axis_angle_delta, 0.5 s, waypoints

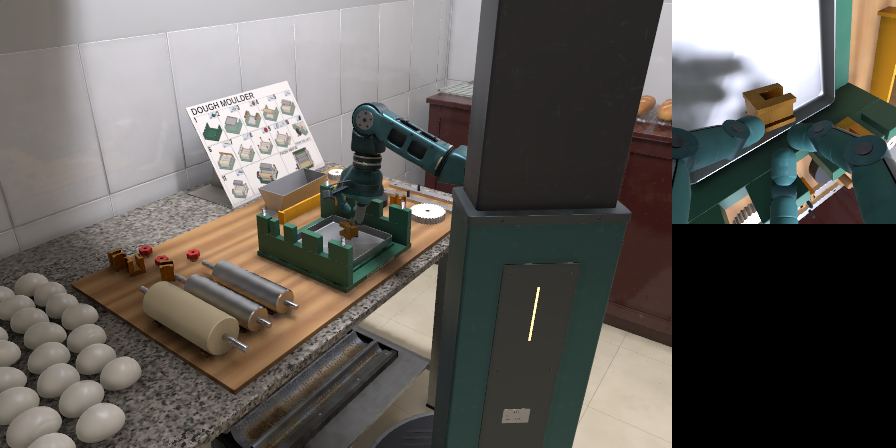R 280 257 105, 51 16 -84, 85 3 52, 16, tips 0 -25 152, 11 6 152, -11 6 152. Base. Camera -877 320 644, 90 -2 -44, -3 -100 -1

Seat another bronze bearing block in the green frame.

position: 1.8 -0.6 -0.4; rotation: 0.10 0.22 -0.97 38.4; gripper: 1.7; index: 0.0 0.0 0.0; middle: 0.0 0.0 0.0
base: 0.0 0.0 0.0
